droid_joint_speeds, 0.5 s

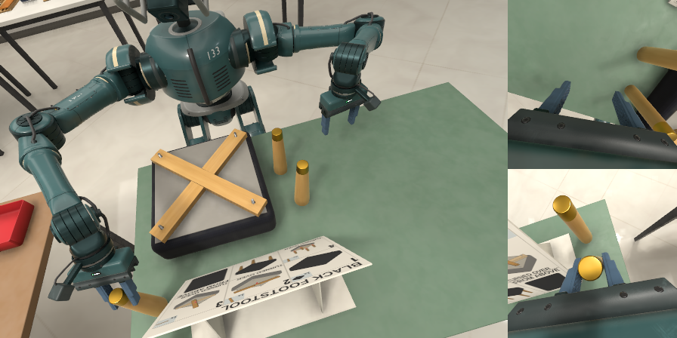R joints 105 34 -109 67 -92 61 38, 682 -253 183, 50 -1 -86, -4 -100 -1, 34. L joints 78 79 -59 119 -83 108 -129, 358 359 192, 0 0 -100, 17 -99 0, 75. Torso joints 258. Base. Camera 834 88 752, -58 0 -81, 21 97 -14

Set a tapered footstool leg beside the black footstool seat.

[0.33, 0.58, -0.19, 1.01, -0.23, 0.11, 0.53, 1.00, 0.00, 0.00, 0.00, 0.00, 0.00, 0.00, 0.00, 0.32, -0.001, 0.000, 0.000, 0.000]
